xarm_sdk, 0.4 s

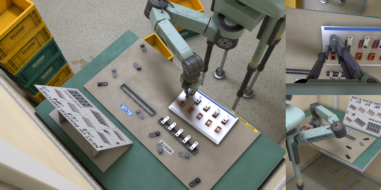R 534 25 73, 0 0 -100, -4 100 0, 22. Base. Camera 1084 375 1376, -27 -35 -90, -68 73 -8
arm.set_servo_cartesian([533.9, 25.1, 72.9, 180.0, 0.0, -177.7])
arm.set_gripper_position(157)
base.move(0.0, 0.0, 0.0)

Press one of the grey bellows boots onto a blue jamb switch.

arm.set_servo_cartesian([535.9, 26.2, 68.2, 180.0, 0.0, -178.2])
arm.set_gripper_position(86)
base.move(0.0, -0.1, 0.0)
